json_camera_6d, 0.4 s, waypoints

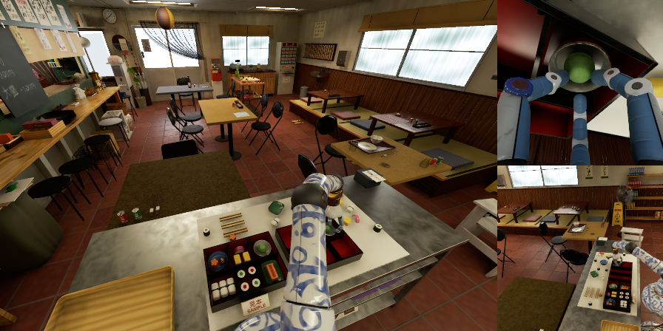R 388 296 898, 13 89 44, 97 -21 15, 31, tips 0 -24 147, 20 12 147, -20 12 146. Base. Camera 1598, 0 -84 -55
{"arm": {"position": [0.388, 0.296, 0.898], "rotation": [-0.222, -0.403, 0.888, 0.967, -0.210, 0.147], "gripper": 0.031, "thumb": [0.000, -0.024, 0.147], "index": [0.020, 0.012, 0.147], "middle": [-0.020, 0.012, 0.146]}, "base": [0.000, 0.000, 0.000]}

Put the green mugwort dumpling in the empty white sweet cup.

{"arm": {"position": [0.389, 0.283, 0.890], "rotation": [-0.222, -0.403, 0.888, 0.967, -0.211, 0.146], "gripper": 0.034, "thumb": [0.000, -0.025, 0.147], "index": [0.021, 0.013, 0.147], "middle": [-0.021, 0.013, 0.146]}, "base": [0.000, 0.000, 0.000]}
